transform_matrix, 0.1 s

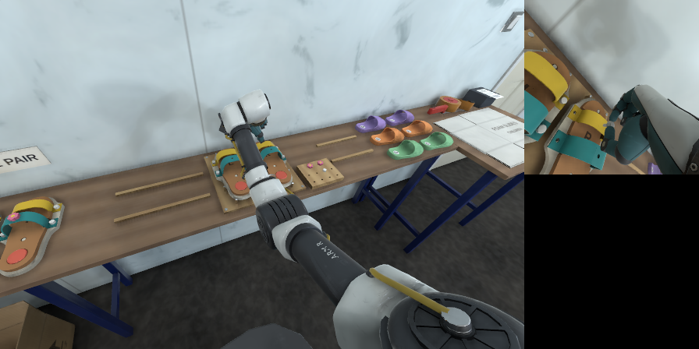R 682 -381 111, -5 -38 -92, 99 -13 0, 3, tips 18 31 106, 19 55 108, 7 43 67, -10 41 60, -22 41 55. Base. Head -30 40. Camera 114 -45 583, 60 -38 -71, -49 -87 5
matrix: 0.121 0.991 -0.053 0.682 0.916 -0.132 -0.378 -0.381 -0.382 -0.002 -0.924 0.111; gripper: 0.003; thumb: 0.018 0.031 0.106; index: 0.019 0.055 0.108; middle: 0.007 0.043 0.067; ring: -0.010 0.041 0.060; little: -0.022 0.041 0.055
base: 0.000 0.000 0.000
head: -0.518 0.698

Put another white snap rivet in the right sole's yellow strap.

matrix: 0.108 0.993 -0.041 0.695 0.917 -0.116 -0.381 -0.363 -0.383 0.003 -0.924 0.094; gripper: 0.001; thumb: 0.018 0.032 0.106; index: 0.019 0.052 0.106; middle: 0.007 0.044 0.067; ring: -0.010 0.041 0.059; little: -0.021 0.041 0.054
head: -0.515 0.699
